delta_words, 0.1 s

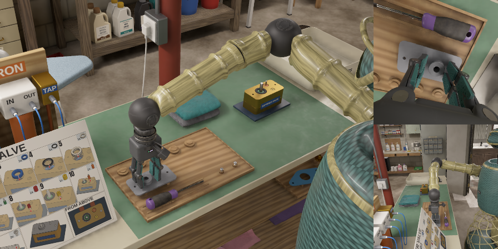R -95 997 1064, 0 100 0, -82 0 -57, 47. Base. Camera 1043, 2 60 80, 100 -3 0

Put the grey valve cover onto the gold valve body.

R left 1 near 1 close 18 B500500500
